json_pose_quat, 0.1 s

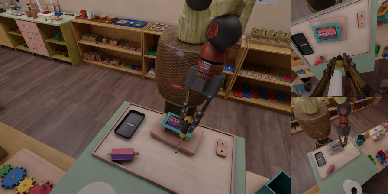R 484 129 908, 28 -7 -96, 18 98 -2, 24. Camera 853 170 1312, -67 -36 -65, -47 88 0
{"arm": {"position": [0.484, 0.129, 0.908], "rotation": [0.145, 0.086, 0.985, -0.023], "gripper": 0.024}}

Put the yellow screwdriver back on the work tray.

{"arm": {"position": [0.493, 0.148, 0.896], "rotation": [0.162, 0.231, 0.958, -0.041], "gripper": 0.015}}
